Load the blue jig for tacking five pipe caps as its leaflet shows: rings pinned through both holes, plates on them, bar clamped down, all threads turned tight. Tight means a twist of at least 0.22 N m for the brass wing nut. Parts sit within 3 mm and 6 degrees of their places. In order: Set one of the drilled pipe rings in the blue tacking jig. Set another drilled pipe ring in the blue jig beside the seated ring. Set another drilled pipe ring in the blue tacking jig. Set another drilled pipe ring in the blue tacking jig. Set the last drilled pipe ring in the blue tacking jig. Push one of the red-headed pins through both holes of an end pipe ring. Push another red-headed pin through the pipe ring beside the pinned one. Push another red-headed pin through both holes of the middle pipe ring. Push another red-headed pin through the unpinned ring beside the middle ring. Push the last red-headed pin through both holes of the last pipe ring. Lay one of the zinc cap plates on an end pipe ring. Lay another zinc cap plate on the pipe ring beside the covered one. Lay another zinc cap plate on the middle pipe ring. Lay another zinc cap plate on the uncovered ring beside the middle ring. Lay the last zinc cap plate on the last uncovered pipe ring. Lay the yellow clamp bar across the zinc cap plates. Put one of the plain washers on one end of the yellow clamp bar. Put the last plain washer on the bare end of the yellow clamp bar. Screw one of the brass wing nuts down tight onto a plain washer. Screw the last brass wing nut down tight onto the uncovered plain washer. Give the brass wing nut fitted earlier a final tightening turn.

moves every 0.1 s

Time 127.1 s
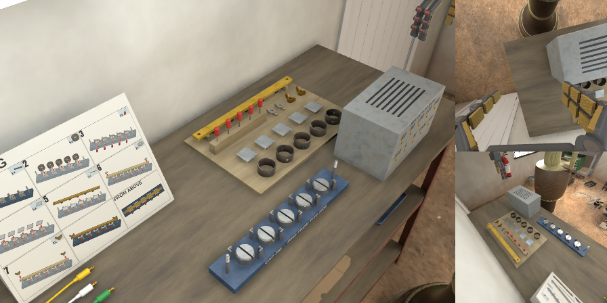C542 R650657554501600499420500441132e679512487

R501498499
B500504500
B500514500
B499528500
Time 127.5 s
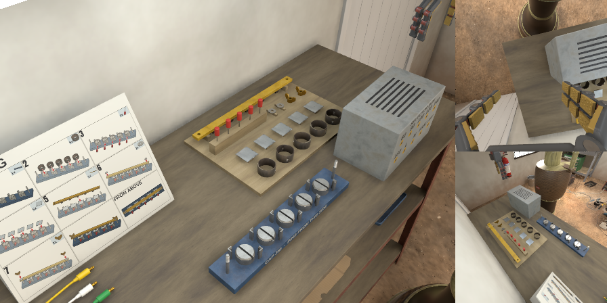C542 R649657553500600499420499441132e677512485

B498540500
R495498495 B498549500
B498554500
B499554500
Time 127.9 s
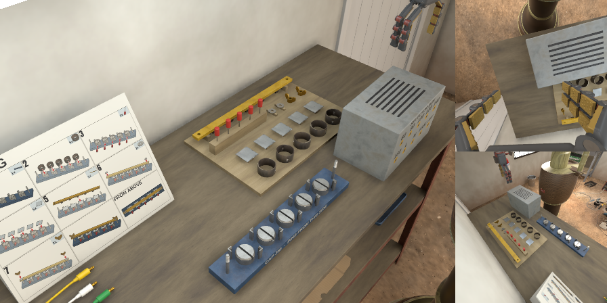C542 R630657538501600500420500440132e661512473

B499550500
B499542500
B499530500
B499517500
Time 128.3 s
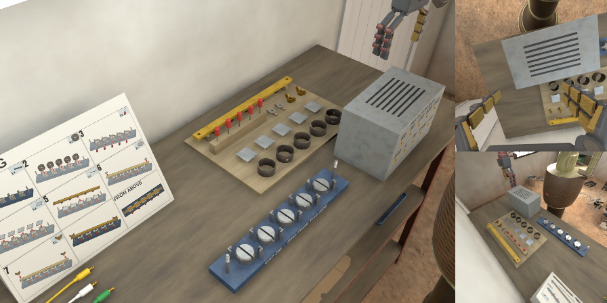C542 R617657529501600500420501441132e647512462

hold
hold
hold
hold
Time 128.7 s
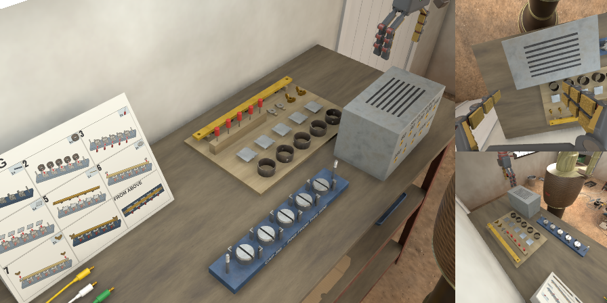C542 R618657529500600499419500441132e646512461

hold
hold
hold
hold
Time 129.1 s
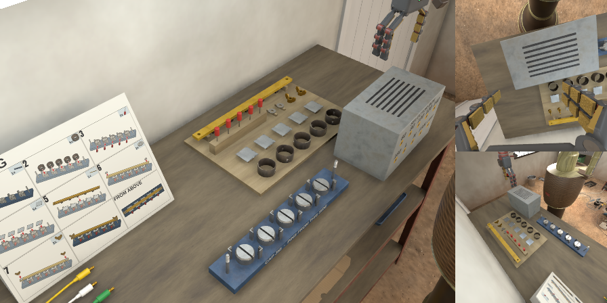C542 R617657528501600499420500441132e646512461

hold
R494497499500497500460
R484495498500493500460
R473492497500489500460
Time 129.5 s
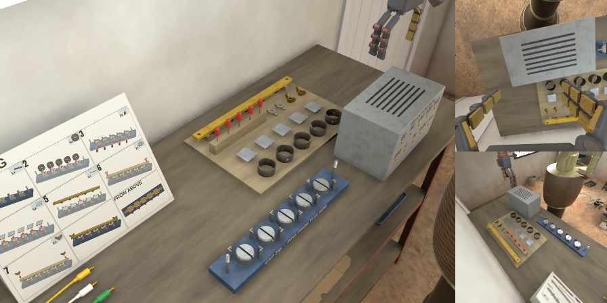C542 R613656528501600499424500435132e644512461

R464491496500486500500
R458489496500484501500
R457489497500483501460
R460489497500483501460
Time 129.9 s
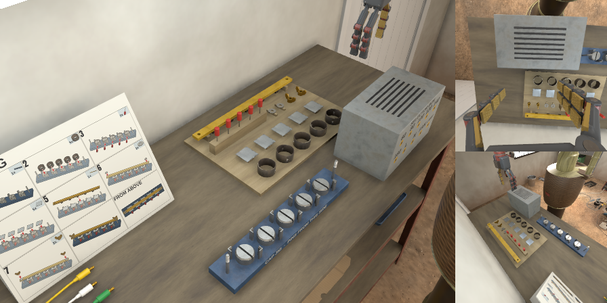C542 R595652527501600500442500419111e637513460

R464490497500484501460
R473492497500488501460
R483494498500493501464
R493496499500497501500
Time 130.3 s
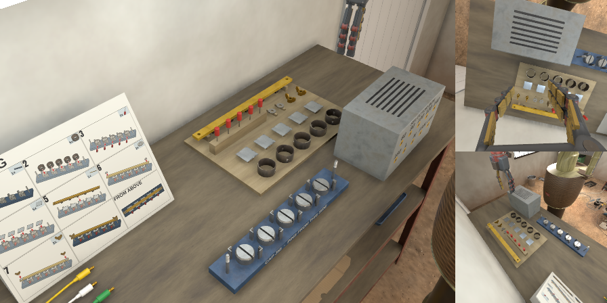C542 R584650526501600500455500411074e632514459

hold
hold
hold
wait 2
R502498499
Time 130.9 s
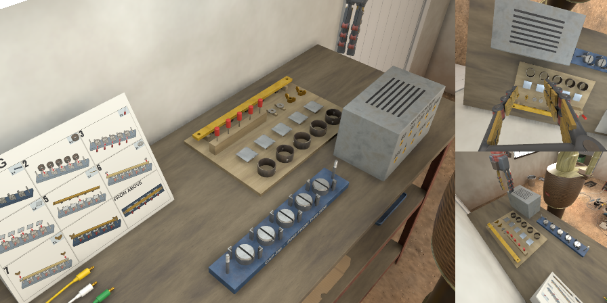C542 R584650526500600500455500411062e632514459

R503497499
hold
hold
hold
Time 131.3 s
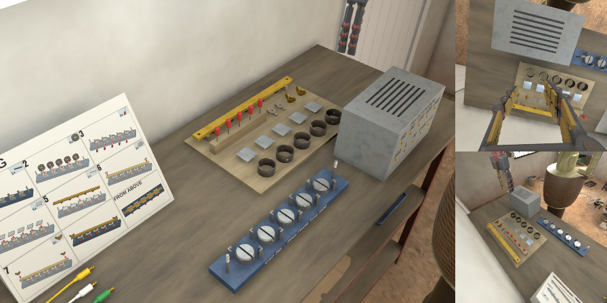C542 R584649526500600500455500411062e632514459

hold
R501500500
R502504500e498508504
R502509499e498513503
R502514499e498519503
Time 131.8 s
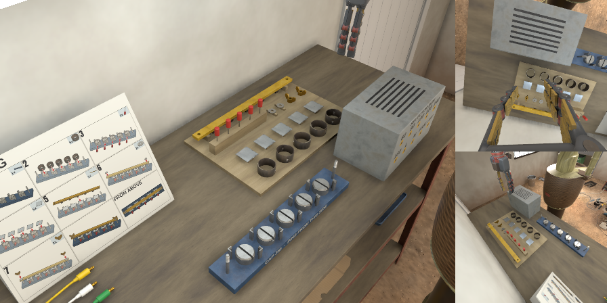C542 R584652526500600500455500411062e632516459

R501518500e498522504
R501524500e497525505
R501524500e497525505
R502521499e498524504
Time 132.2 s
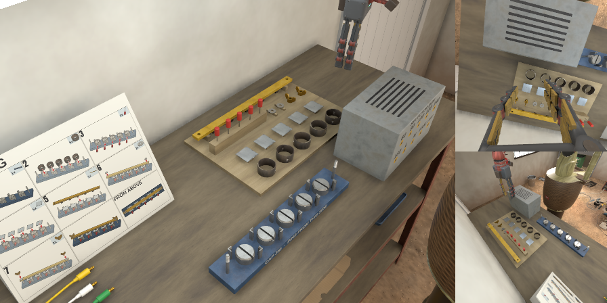C542 R584661526500600500455500411062e632525460

R502518499e498523503
R502519499e498523503
R501520500e498523504
R501519500e498523504
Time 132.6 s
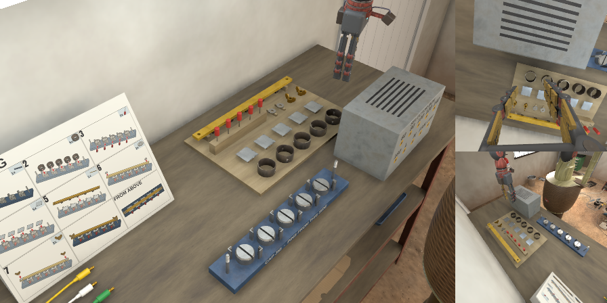C542 R584671526500600500455500411062e632534460

R501518500e498523503
R502518500e499522502
R502519499e498523503
R502519499e498523503
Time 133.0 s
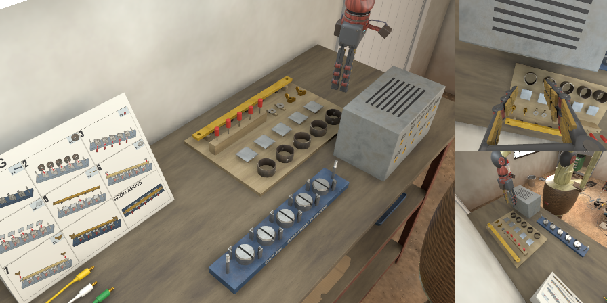C542 R584680526500600500455500411062e632543460

R501519499e498523503
R501518500e498523503
R501518500e498522503
R502518500e498522504
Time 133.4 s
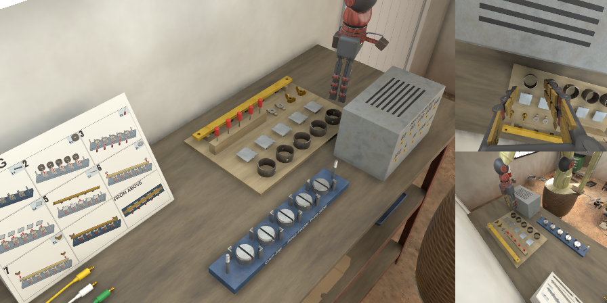C542 R584689526500600500455500411062e632552460

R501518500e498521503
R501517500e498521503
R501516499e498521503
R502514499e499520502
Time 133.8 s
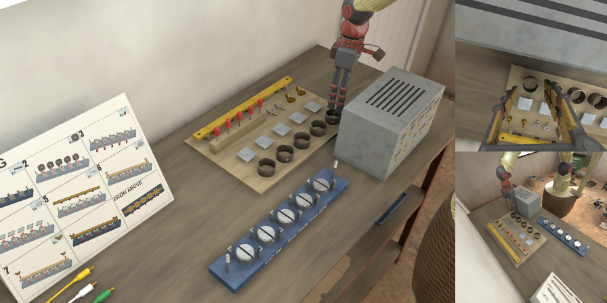C542 R584697526500600500455500411062e632560460

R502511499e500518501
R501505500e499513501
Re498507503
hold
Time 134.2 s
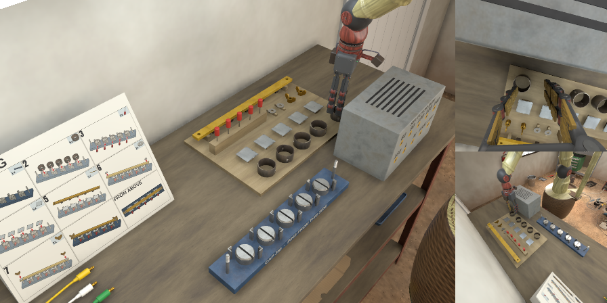C542 R584700526500600500455500411062e633565459

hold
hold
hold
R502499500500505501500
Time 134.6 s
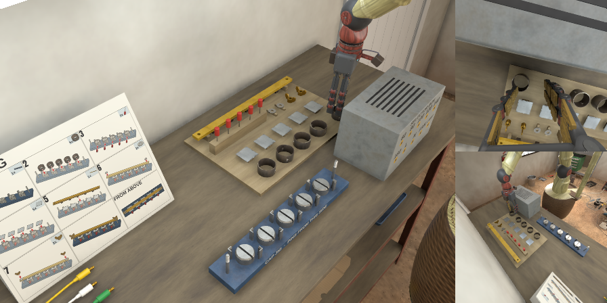C542 R584700526500600500455500411062e632565459

R503500502500510501500
R505501503500517500500
R506501505500523500500
R506501506500528500500
